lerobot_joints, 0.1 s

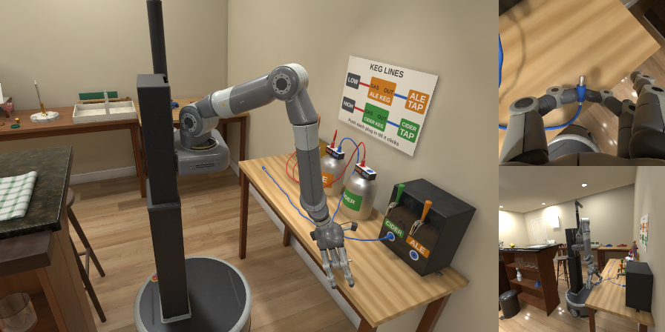R joints 45 56 -3 109 -24 -21 115, 495 -440 797, 42 -29 -86, -59 -81 -1, 8, tips 0 -18 156, 30 94 177, 0 13 159, -30 94 176. Torso joints 835. Base. Camera -102 -1112 1610, 28 84 -47, 95 -30 4
{"j1.pos": 45.2, "j2.pos": 56.0, "j3.pos": -3.5, "j4.pos": 109.4, "j5.pos": -24.0, "j6.pos": -20.7, "j7.pos": 115.1, "grip.pos": 5, "thumb_x.pos": 0.0, "thumb_y.pos": -18.0, "thumb_z.pos": 156.2, "index_x.pos": 30.3, "index_y.pos": 93.9, "index_z.pos": 176.8, "middle_x.pos": 0.0, "middle_y.pos": 12.8, "middle_z.pos": 159.1, "ring_x.pos": -30.3, "ring_y.pos": 94.3, "ring_z.pos": 176.2, "t1.pos": 834.8, "forward.pos": 0.0, "left.pos": 0.0, "turn_left.pos": 0.0}

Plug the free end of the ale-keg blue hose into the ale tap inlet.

{"j1.pos": 48.1, "j2.pos": 57.5, "j3.pos": -2.8, "j4.pos": 109.8, "j5.pos": -26.4, "j6.pos": -27.0, "j7.pos": 113.1, "grip.pos": 0, "thumb_x.pos": 0.0, "thumb_y.pos": 1.0, "thumb_z.pos": 144.0, "index_x.pos": 30.3, "index_y.pos": 93.5, "index_z.pos": 176.6, "middle_x.pos": 0.0, "middle_y.pos": -18.6, "middle_z.pos": 135.7, "ring_x.pos": -30.3, "ring_y.pos": 94.0, "ring_z.pos": 176.4, "t1.pos": 834.8, "forward.pos": 0.0, "left.pos": 0.0, "turn_left.pos": 0.0}
